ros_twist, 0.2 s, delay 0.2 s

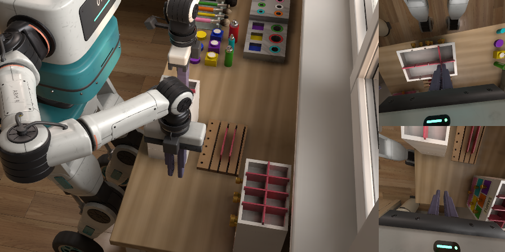R 417 -250 157, 0 0 -100, 100 8 0, 13. L 353 8 173, 1 0 -100, -9 100 0, 3. Base. Camera 638 -865 1090, -19 62 -76, 95 30 0

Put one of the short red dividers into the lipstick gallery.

right_twist: {linear: {x: 0.000, y: 0.000, z: 0.000}, angular: {x: 0.00, y: 0.00, z: 0.00}}
right_gripper: {position: 0.013}
left_twist: {linear: {x: 0.000, y: 0.000, z: 0.000}, angular: {x: 0.00, y: 0.00, z: 0.00}}
left_gripper: {position: 0.013}
cmd_vel: {linear: {x: 0.000, y: 0.000}, angular: {z: 0.00}}
